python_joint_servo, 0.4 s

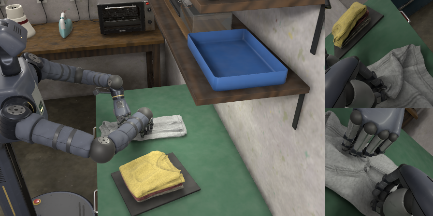R joints 75 28 -89 82 101 -48 -38, 553 -12 818, 1 4 -100, 13 99 4, 6, tips 15 38 123, 21 58 125, 4 58 125, -12 53 122, -27 56 110. L joints 47 37 -55 108 77 -71 -28, 455 59 832, 0 -1 -100, -10 99 -1, 0, tips 14 -37 125, 20 -52 126, 4 -48 126, -12 -47 121, -28 -49 109. Torso joints 633. Base. Camera 387 -1309 1856, 17 81 -56, 98 -22 -2
right.servo_j([1.311, 0.493, -1.560, 1.432, 1.761, -0.846, -0.667])
right.gripper.move(0.006)
right.move_thumb(0.015, 0.038, 0.123)
right.move_index(0.021, 0.058, 0.125)
right.move_middle(0.004, 0.058, 0.125)
right.move_ring(-0.012, 0.053, 0.122)
right.move_little(-0.027, 0.056, 0.110)
left.servo_j([0.827, 0.645, -0.959, 1.887, 1.347, -1.238, -0.490])
left.gripper.move(0.000)
left.move_thumb(0.014, -0.037, 0.125)
left.move_index(0.020, -0.052, 0.126)
left.move_middle(0.004, -0.048, 0.126)
left.move_ring(-0.012, -0.047, 0.121)
left.move_little(-0.028, -0.049, 0.109)
torso.move(0.633)
base.move(0.000, 0.000, 0.000)

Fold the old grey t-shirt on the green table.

right.servo_j([1.308, 0.492, -1.561, 1.429, 1.761, -0.846, -0.670])
right.gripper.move(0.008)
right.move_thumb(0.015, 0.036, 0.124)
right.move_index(0.021, 0.060, 0.125)
right.move_little(-0.027, 0.055, 0.110)
left.servo_j([0.831, 0.674, -0.954, 1.892, 1.360, -1.260, -0.504])
left.gripper.move(0.019)
left.move_thumb(0.016, -0.029, 0.124)
left.move_index(0.021, -0.065, 0.125)
left.move_middle(0.004, -0.064, 0.125)
left.move_ring(-0.012, -0.063, 0.122)
left.move_little(-0.028, -0.064, 0.109)
